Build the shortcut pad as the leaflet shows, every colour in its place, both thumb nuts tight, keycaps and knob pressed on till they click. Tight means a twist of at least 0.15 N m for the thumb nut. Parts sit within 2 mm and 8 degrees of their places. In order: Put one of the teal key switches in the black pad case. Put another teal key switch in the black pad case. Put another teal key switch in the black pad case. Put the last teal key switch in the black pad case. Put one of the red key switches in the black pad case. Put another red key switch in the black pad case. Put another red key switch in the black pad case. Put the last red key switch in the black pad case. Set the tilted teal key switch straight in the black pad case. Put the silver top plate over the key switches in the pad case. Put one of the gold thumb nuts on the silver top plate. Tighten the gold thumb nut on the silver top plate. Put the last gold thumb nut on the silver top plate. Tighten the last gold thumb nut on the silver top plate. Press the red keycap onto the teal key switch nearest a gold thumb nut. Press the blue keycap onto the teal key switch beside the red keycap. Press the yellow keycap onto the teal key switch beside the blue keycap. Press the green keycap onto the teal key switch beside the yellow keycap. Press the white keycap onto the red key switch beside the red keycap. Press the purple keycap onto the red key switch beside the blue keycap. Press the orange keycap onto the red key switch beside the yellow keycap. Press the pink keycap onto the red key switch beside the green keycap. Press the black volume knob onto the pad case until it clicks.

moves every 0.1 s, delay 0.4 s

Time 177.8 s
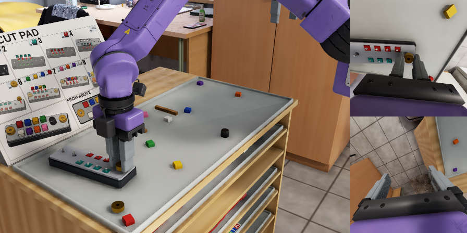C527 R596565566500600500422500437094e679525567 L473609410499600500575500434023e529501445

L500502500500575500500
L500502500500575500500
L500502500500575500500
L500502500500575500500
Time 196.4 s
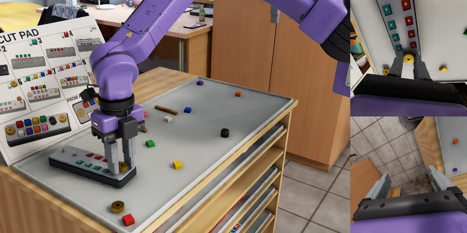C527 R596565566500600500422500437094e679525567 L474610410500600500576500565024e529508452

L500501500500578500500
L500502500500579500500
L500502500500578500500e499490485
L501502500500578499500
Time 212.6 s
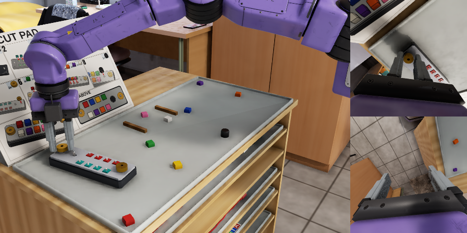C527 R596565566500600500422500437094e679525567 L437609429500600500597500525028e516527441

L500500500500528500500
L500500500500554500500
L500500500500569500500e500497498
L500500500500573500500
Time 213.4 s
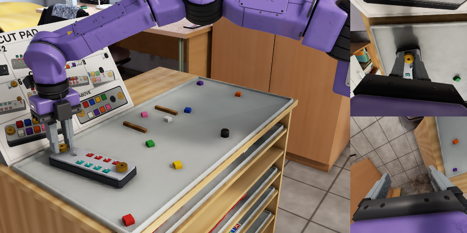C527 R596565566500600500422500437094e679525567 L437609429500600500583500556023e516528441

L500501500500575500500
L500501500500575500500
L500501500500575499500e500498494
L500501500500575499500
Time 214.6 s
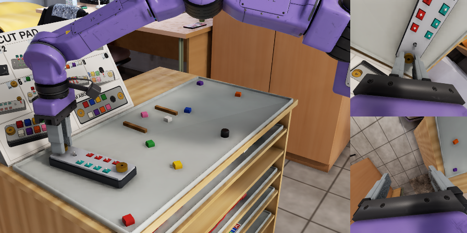C527 R596565566500600500422500437094e679525567 L437609429500600500466500406023e516525436

L500502500500575500500e500497493
L500502500500575500500
L500502500500575500500
L500502500500575500500
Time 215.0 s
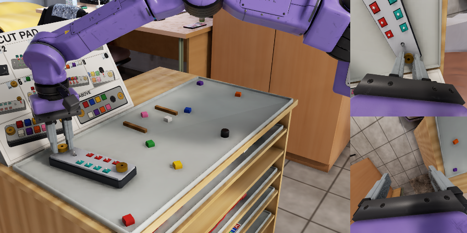C527 R596565566500600500422500437094e679525567 L437609429500600500408500462023e515524434

L500501500500575500500
L500501500500575500500
L500501500500575500500e500498491
L500501500500563500500
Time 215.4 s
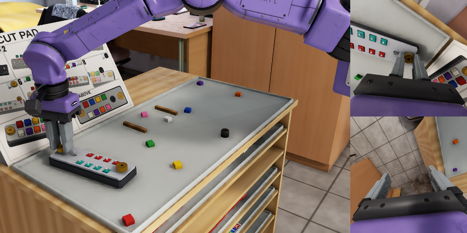C527 R596565566500600500422500437094e679525567 L437609429500600500410500543023e515523431

L500501500500541500500
hold
hold
hold
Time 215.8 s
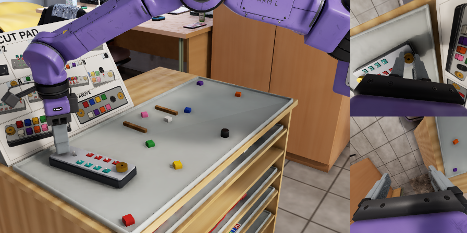C527 R596565566500600500422500437094e679525567 L437609429500600500471500596023e515522427

hold
L500501500500499500515
L500501500500499500505
L500501500500495500500
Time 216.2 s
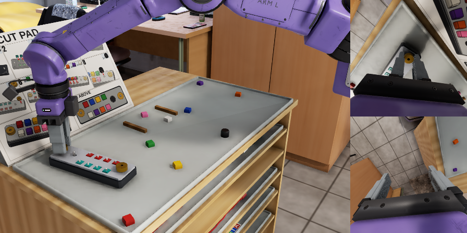C527 R596565566500600500422500437094e679525567 L437610429500600500507500600023e515522426

L500500500500475500500
L501499500500452500500
L501499500500433500500
L501500500500424500500
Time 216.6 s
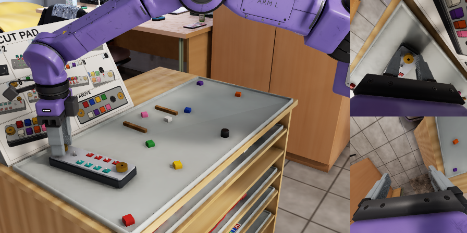C527 R596565566500600500422500437094e679525567 L437610429500600500507500600036e515522426

L500500500500421500500e501504515
L500500500500421500500
L499499500500421500500
L500499500500421500500
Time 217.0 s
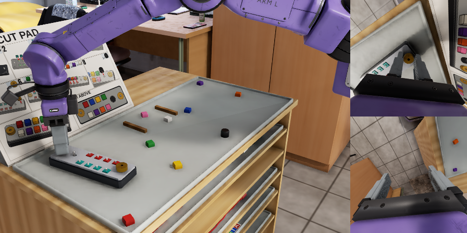C527 R596565566500600500422500437094e679525567 L437610429500600500467500594028e515522428

L500499500500420500500
L501500500500420500500
L500500500500420500500
L500499500500421500500e501505510
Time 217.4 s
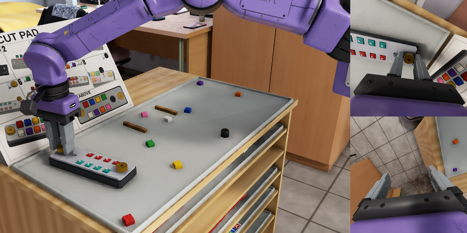C527 R596565566500600500422500437094e679525567 L438610429500600500406500534028e515523432

L500499500500421500500
L500499500500421500500
L500499500500420500500
L500500500500420500500
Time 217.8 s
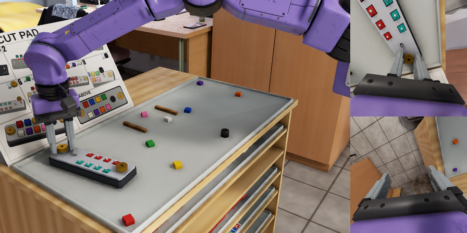C527 R596565566500600500422500437094e679525567 L437610429500600500414500449028e515524435

L500500500500420500500e501505507
L500500500500421500500
L500500500500421500500
L500500500500421500500
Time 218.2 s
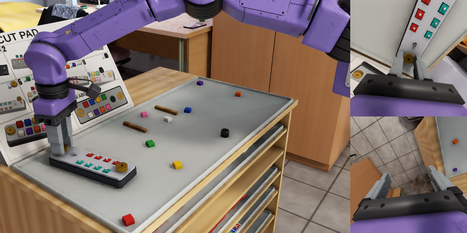C527 R596565566500600500422500437094e679525567 L437609429500600500485500401028e516525437

L500500500500420500500e502504505
L500500500500420501500
L500500500500420501500
L501500500500421500500
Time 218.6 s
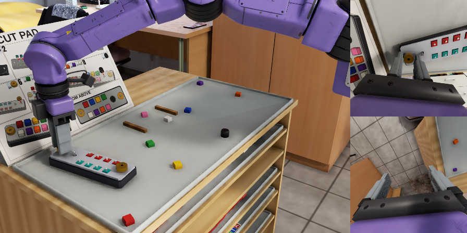C527 R596565566500600500422500437094e679525567 L437609429500600500567500426028e516526439

L500499500500421500500e501504504
L500499499500425500500
L500500500500445500500
L500500500500472500472
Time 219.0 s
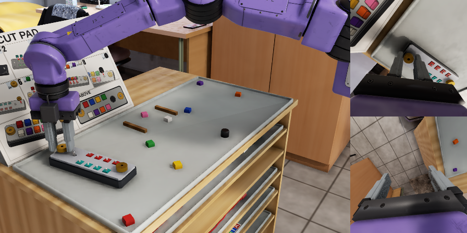C527 R596565566500600500422500437094e679525567 L437610429500600500600500506028e516527441

L500500500500511500500
L500500500500542500500e500499499
L500500500500563500500
L500500500500571500500
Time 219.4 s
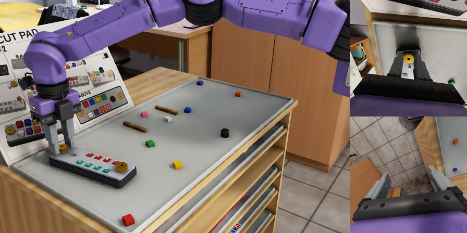C527 R596565566500600500422500437094e679525567 L437609429500600500564500577028e516529442

L500500500500574500500e500498498
L500500500500575500500
L500501500500575500500
L500501500500575500500
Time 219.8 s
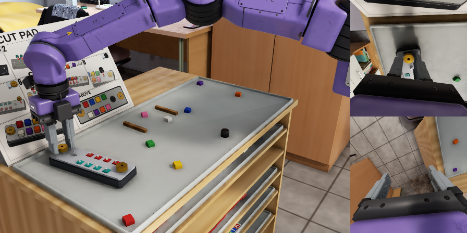C527 R596565566500600500422500437094e679525567 L437610429500600500582500557028e516528441

L500501500500575500500e499497496
L500501500500575499500
L500501500500575499500
L500501500500575499500
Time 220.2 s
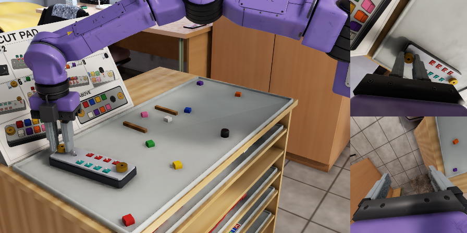C527 R596565566500600500422500437094e679525567 L437610429500600499597500478023e516527440

L500501500500575500500e499497496
L500501500500575500500
L500501500500575500500
L500502500500575500500
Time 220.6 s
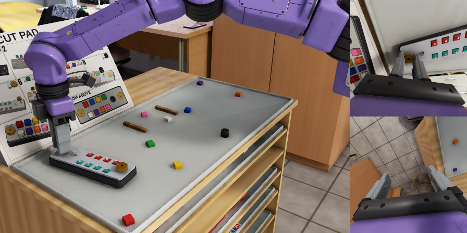C527 R596565566500600500422500437094e679525567 L437610429500600500549500413023e516526439

L500502500500575500500e499498494
L500502500500575500500
L500502500500575500500
L500502500500575500500
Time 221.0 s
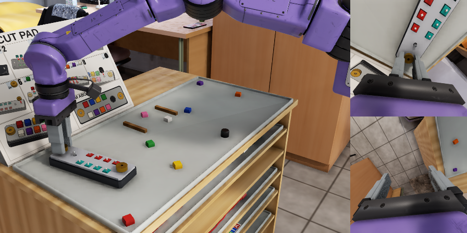C527 R596565566500600500422500437094e679525567 L437610429500600500468500405023e516525437

L500502500500575500500
L500502500500575500500e499498493
L500502500500574500500
L500502500500574500500
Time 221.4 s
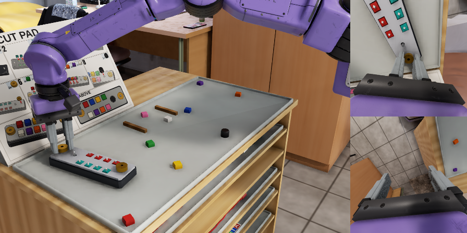C527 R596565566500600500422500437094e679525567 L437610429500600500408500460023e515524435

L500502500500575500500
L500502500500575500500
L500502500500575500500
L500501500500571500500e499498491
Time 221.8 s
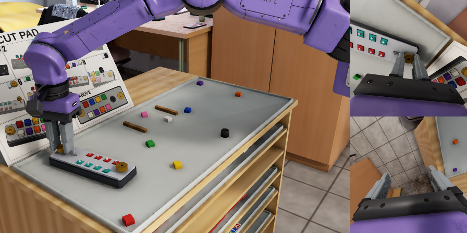C527 R596565566500600500422500437094e679525567 L437610429500600500409500541023e515523432

L500501500500552500500
hold
hold
hold
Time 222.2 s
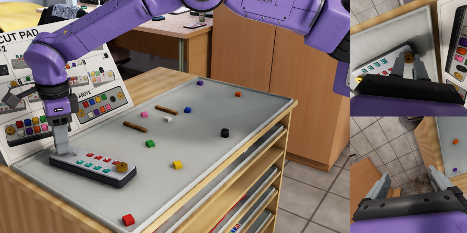C527 R596565566500600500422500437094e679525567 L437610429500600500469500595023e515522428

hold
hold
L500501500500500500515
L500501500500500500505
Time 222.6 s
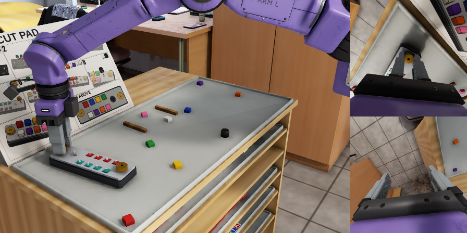C527 R596565566500600500422500437094e679525567 L437610429500600500514500599023e515521427

hold
hold
L501500500500486500500
L500500500500463500500
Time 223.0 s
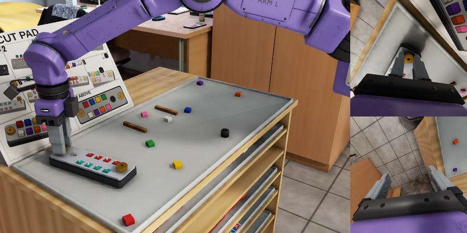C527 R596565566500600500422500437094e679525567 L437610429500600500515500599037e515522427

L500500500500441500500
L500499500500427500500
L500499500500422500500
L500499500500421500500e501504513
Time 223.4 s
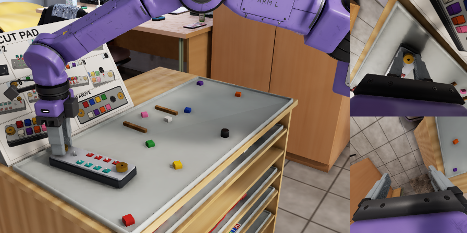C527 R596565566500600500422500437094e679525567 L437610429500600500512500599028e515522427

L500499500500421500500
L500500500500421500500
L500500500500421500500
L500500500500420500500
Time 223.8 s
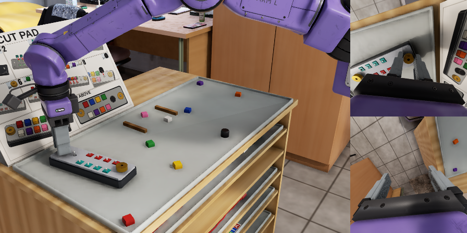C527 R596565566500600500422500437094e679525567 L437610429500600500444500583028e515522429

L501499500500420500500e500505511
L501499500500420500500
L501499500500421500500
L500500500500421500500
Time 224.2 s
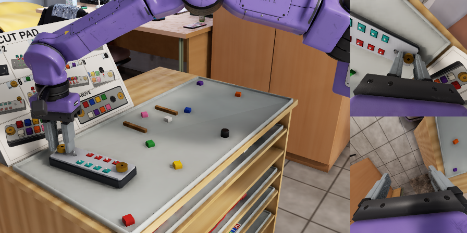C527 R596565566500600500422500437094e679525567 L437610429500600500400500510028e515523433

L500500500501421500500
L500500500501420500500e501505507
L500500499500420500500
L500500500500420500500
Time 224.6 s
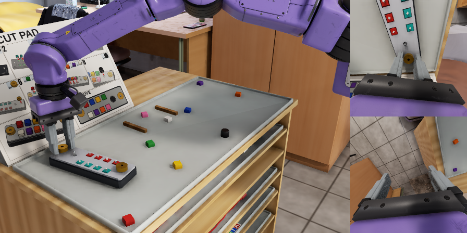C527 R596565566500600500422500437094e679525567 L438610429500600499430500429028e516524436

L500499500500421500500
L500500500500421500500
L500500499500421500500e501505506
L500500500500420500500
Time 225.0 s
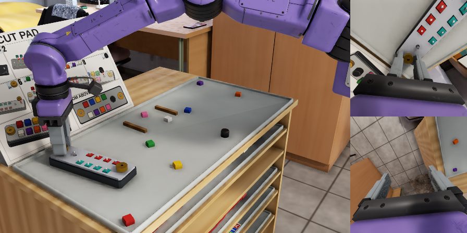C527 R596565566500600500422500437094e679525567 L438610429500600500511500401028e516526438

L500500501500420500500
L500500501500420500500
L500500500500421500500
L500499499500421500500e501505505
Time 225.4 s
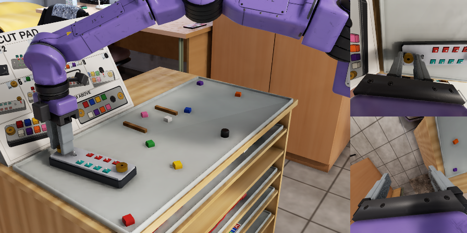C527 R596565566500600500422500437094e679525567 L437610429500600500584500445028e516527439

L500499500500434501500
L500500500500457500500
L500500500500493500472
L500500500500530500500
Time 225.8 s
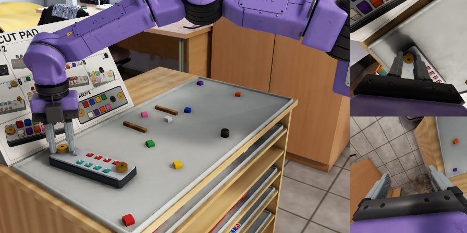C527 R596565566500600500422500437094e679525567 L437610429500600500595500530028e516528441

L500500500500558500500
L500500500500573500500
L500500500500578500500e500497497
L500501500500579500500
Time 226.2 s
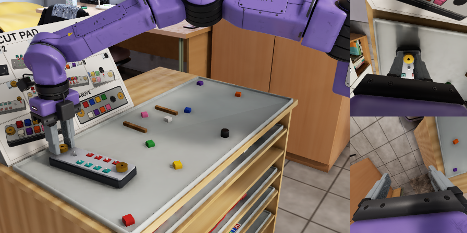C527 R596565566500600500422500437094e679525567 L437610429500600500564500577024e516529442

L500501500500579500500
L500501500500579500500
L500501500500580500500e500497497
L500501500500580500500
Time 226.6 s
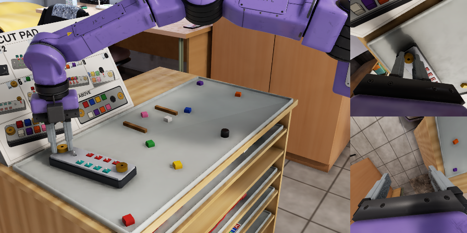C527 R596565566500600500422500437094e679525567 L437610429500600500599500517023e516528440

L500501500500580500500
L500501500500579500500
L500501500500579500500e499497495
L500501500500579500500
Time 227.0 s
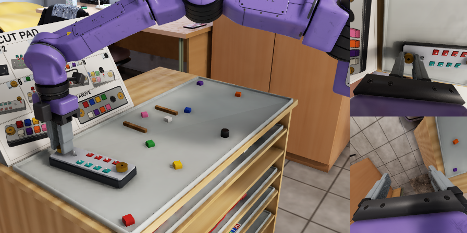C527 R596565566500600500422500437094e679525567 L437610429500600500576500435023e516527439

L500502500500580500500
L500502500500580500500
L500502500500580499500e500498492
L500502500500579499500
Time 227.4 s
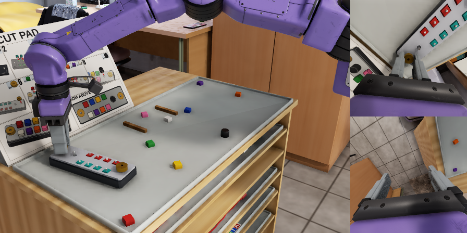C527 R596565566500600500422500437094e679525567 L437610429500600500498500400023e516525438

L500502500500579500500
L500502500500579500500e499497493
L500502500500580500500
L500502500500580500500
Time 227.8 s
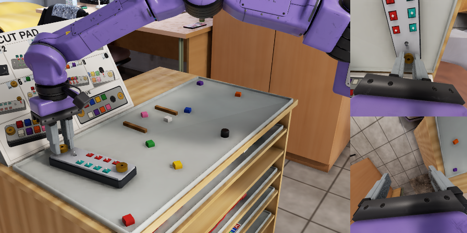C527 R596565566500600500422500437094e679525567 L437610429500600500421500439023e515524435

L500502500500580500500
L500502500500579500500
L500502500500579500500e499498490
L500502500500580500500
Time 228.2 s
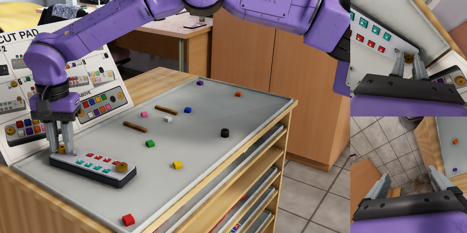C527 R596565566500600500422500437094e679525567 L437610429500600500403500522023e515523433

L500501500500567500500
L500501500500543499500
hold
hold
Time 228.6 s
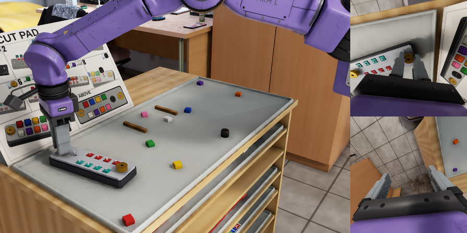C527 R596565566500600500422500437094e679525567 L437610429500600500456500590023e515522429

hold
hold
L500501500500500500514
L500501500500500500505
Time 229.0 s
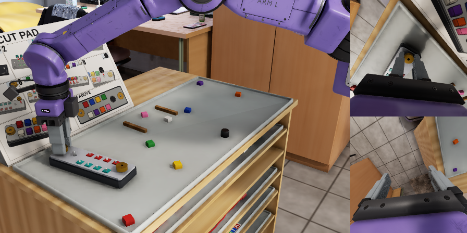C527 R596565566500600500422500437094e679525567 L437610429500600500513500599023e514522427

hold
hold
L501500500500496500500
L501500500500476500500
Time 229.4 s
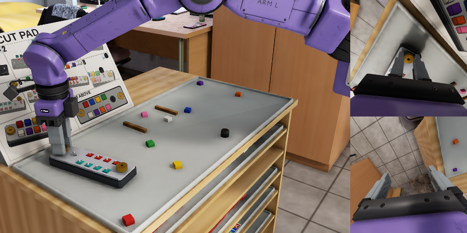C527 R596565566500600500422500437094e679525567 L437610429500600500514500599037e514522427

L501500500500452500500
L500500500500434500500e501502512
L500499500500425500500
L500499500500423500500
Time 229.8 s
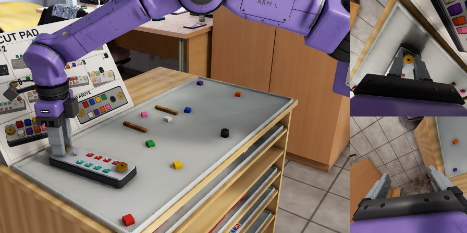C527 R596565566500600500422500437094e679525567 L437610429500600500512500599028e514522427

L500499500500422500500
L500500500500422500500
L500500500500422500500e501504512
L500500500500422500500
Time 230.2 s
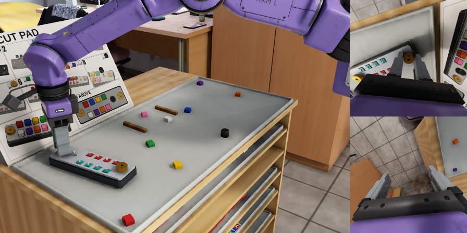C527 R596565566500600500422500437094e679525567 L437610429500600500445500584028e515522429

L500499500500422500500
L500499500500421500500
L500499500500421500500
L501500499500421499500e501506508
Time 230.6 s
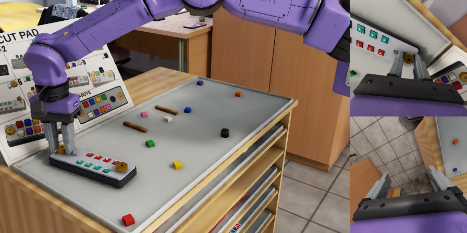C527 R596565566500600500422500437094e679525567 L437610429500600500401500512028e515523432

L500500500500422500500
L500499500500422500500
L500499500500422500500
L500499500500422500500
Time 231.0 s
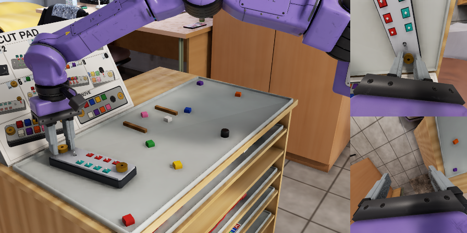C527 R596565566500600500422500437094e679525567 L437610429500600500428500431028e515524435

L500500500500422500500e501505506
L500500500500422500500
L500500500500422500500
L500500500500421500500
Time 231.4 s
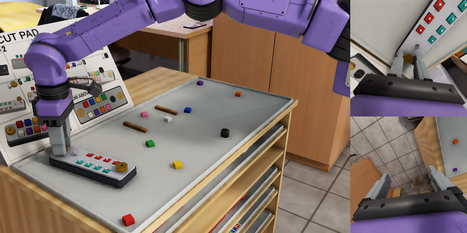C527 R596565566500600500422500437094e679525567 L437610429500600500506500400028e516526438

L500500500500421500500e501505505
L500500500500421501500
L500500500500426501500
L500500500500446500500
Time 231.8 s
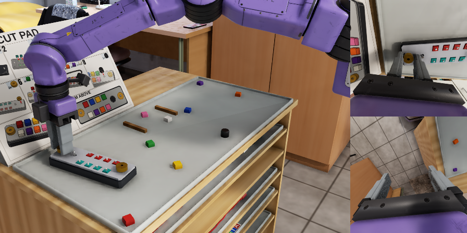C527 R596565566500600500422500437094e679525567 L437610429500600500580500440028e516527439

L500500500500473500472
L500500500500512500500
L500500500500543500500e501499500
L500501500500564500500
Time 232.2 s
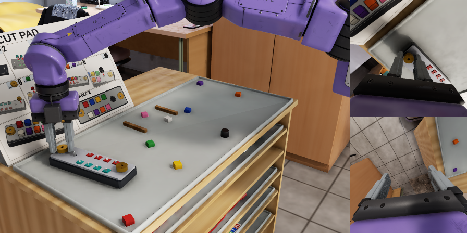C527 R596565566500600500422500437094e679525567 L437610429500600500598500521028e516528441

L500501500500572500500
L500501500500574500500
L500501500500575500500e499498497
L500501500500575500500
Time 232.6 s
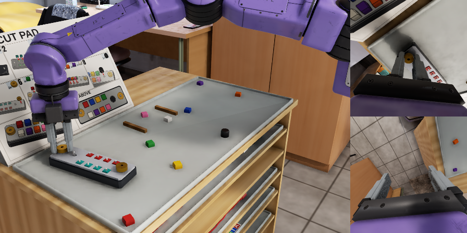C527 R596565566500600500422500437094e679525567 L437610429500600500600500510023e516528441

L500502500500576500500
L500502500500575499500
L500502500500575499500e500498494
L500502500500575499500
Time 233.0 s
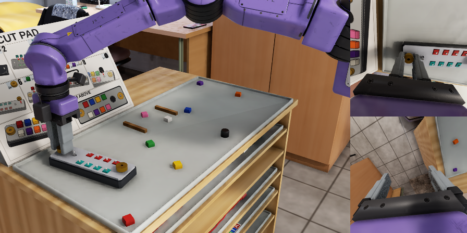C527 R596565566500600500422500437094e679525567 L437610429500600500575500434023e516527440

L500503500500576500500
L500503500500576500500e499498495
L500503500500575500500
L500503500500575500500
